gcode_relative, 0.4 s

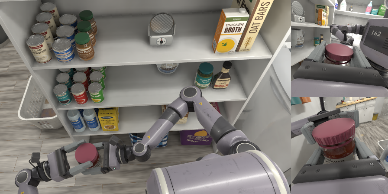R 475 64 1091, 68 71 -19, 72 -70 -2, 82. L 470 59 1151, -42 -90 14, -90 43 0, 75. Camera 99 144 1895, 41 -44 -80, -75 -67 -1

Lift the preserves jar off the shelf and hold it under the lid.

T1 G91 G1 X0.0 Y0.0 Z0.0 A0.0 B0.0 C0.0 S71.6
T2 G91 G1 X-0.5 Y0.2 Z-0.6 A0.0 B0.0 C0.0 S94.0
